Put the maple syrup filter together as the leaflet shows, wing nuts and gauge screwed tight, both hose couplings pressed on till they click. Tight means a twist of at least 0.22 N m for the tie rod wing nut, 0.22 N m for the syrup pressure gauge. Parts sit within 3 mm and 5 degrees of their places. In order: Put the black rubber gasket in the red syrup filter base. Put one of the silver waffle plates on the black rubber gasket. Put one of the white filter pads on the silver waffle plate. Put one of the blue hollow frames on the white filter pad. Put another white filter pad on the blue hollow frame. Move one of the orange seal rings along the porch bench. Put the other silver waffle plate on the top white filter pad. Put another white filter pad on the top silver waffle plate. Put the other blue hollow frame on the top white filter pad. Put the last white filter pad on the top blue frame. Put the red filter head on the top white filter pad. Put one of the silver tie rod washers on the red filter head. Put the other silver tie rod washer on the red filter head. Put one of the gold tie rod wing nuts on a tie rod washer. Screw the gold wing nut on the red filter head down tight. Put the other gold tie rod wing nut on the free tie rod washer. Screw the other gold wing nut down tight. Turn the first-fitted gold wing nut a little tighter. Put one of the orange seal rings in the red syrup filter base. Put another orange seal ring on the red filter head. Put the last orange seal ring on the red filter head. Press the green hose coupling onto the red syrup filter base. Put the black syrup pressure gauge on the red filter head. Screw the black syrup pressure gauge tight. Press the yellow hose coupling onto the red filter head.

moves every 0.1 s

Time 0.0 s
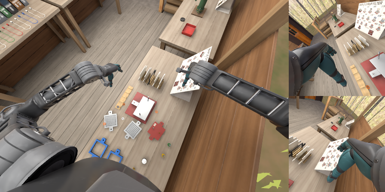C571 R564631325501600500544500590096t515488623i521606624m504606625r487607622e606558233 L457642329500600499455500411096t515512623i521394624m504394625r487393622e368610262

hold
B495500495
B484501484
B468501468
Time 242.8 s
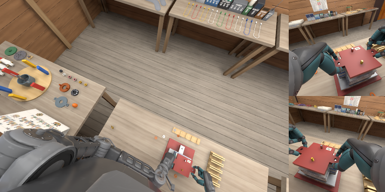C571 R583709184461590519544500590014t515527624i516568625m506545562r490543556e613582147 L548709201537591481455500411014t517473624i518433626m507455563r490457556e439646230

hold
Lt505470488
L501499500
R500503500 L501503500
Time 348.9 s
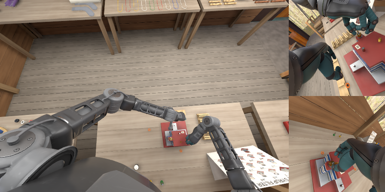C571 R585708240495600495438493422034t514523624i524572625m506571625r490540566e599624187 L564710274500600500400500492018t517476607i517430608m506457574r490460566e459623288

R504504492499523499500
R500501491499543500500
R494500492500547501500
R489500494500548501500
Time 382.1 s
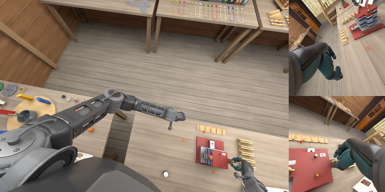C570 R654709197500600500572500569016t515532624i523563625m506563625r490540566e605589135 L563712271500600500400500493018t517476607i517430608m506457574r490460566e458625285

R505501499501495500500
hold
R501500500
hold
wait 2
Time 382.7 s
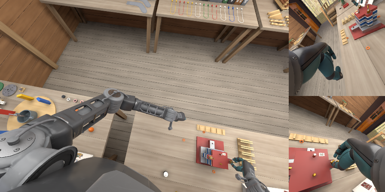C570 R655709197500600500570500571017t515531624i523563625m506563625r490540566e605590135 L563712271500600500400500493018t517476607i517430608m506457574r490460566e458625285

R500504500
R501508501
R501510501
R501508501500502500500
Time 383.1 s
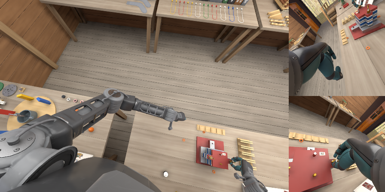C570 R655712197500600500571499571017t515531624i523563625m506563625r490540566e605592136 L563712271500600500400500493018t517476607i517430608m506457574r490460566e458625285

R500505501500513500500
R500502501500526500500
R500500501499532500500e498507501
R501500500499533500500m500499500
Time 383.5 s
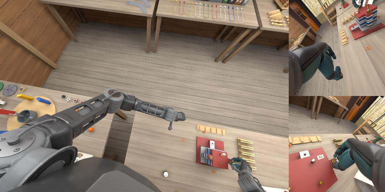C570 R655713198500600500591500541019t513529624i523563625m507565626r490540566e604595136 L563712271500600500400500493018t517476607i517430608m506457574r490460566e458625285

R501500500500533500500
R501501499500533500500
R501501499500533501500t507503500m499495498e491523506
R500500501500533501500t509504500
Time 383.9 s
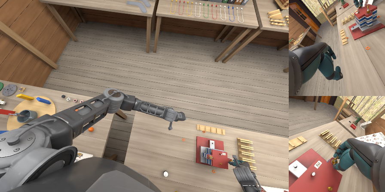C570 R656713197500600500600500494021t510528624i523563625m506566626r490540566e600603137 L563711271500600500400500493018t517476607i517430608m506457574r490460566e458625285

R501500504500533500500t509505500m499492497
R501500505500533500500t510505500m500497499
R502499504500533500500t513505500m500501500
R503499504500534499500t515505500m500502501e493526522
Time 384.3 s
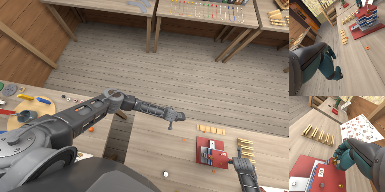C570 R655713197499600500589500455016t503531623i525563625m506561624r490540566e595615142 L563712271500600500400500493018t517476607i517430608m506457574r490460566e458625285

R504500503500535499500t521504501m500502501e494524526
R504499502500533500500t523503501
R504499502500526500500t526503501
R504500502500518499500t528503500
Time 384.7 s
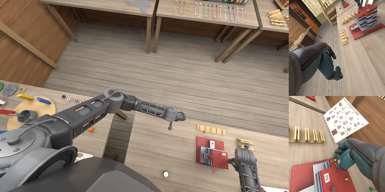C570 R655713197499600500560500420016t502532623i526564625m506563625r490540566e593623151 L563712271500600500400500493018t517476607i517430608m506457574r490460566e458625285

R504499502500514499500t530503500i498499500
R504499501500513499500t532503499
R505499501500513499500i496498500
R500500498499496501500t515506498i496496500
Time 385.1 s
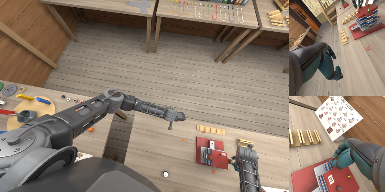C570 R656713197500600500548500412015t532534622i524564626m506563625r490540566e592625155 L564711271500600500400500493018t517476607i517430608m506457574r490460566e458625285

R496501498500491501500t491498502i497498500
Rt487496502
Rt488497502i498496499
Rt492499500
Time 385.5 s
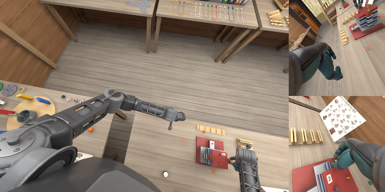C570 R656712197500600501555501416018t519531625i523565626m506563625r490540566e592624153 L564711271500600500400500493018t517476607i517430608m506457574r490460566e458625285

R497501498499495500500t495496500i499499499m500503500
R497501498499484500500i499500499m500504500
R497500498500477500500t499497500i499500498
R498498498500477500500m500501500
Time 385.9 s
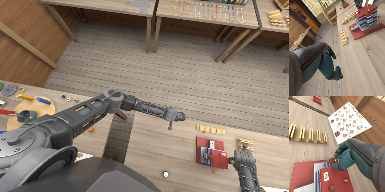C570 R655712197499600500572501431025t516527625i523566625m506567625r490540566e593622149 L563712271500600500400500493018t517476607i517430608m506457574r490460566e458625285

R499494498500483500500
R500488498500491500500e507484487
R501486499t498502499
R501491499i501500500
